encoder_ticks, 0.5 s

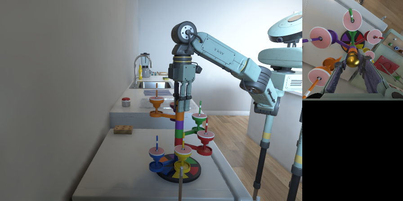R joints -53 117 82 38 78 116 161, 754 324 1109, 0 0 -100, -48 88 0, 27. Torso joints 604. Base. Camera 867 972 1292, -1 -97 -25, -100 1 0
1443,3381,2978,2484,2938,3367,3885,27,604,0,0,2048

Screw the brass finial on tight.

1440,3388,3001,2487,2914,3358,3902,39,604,0,0,2048
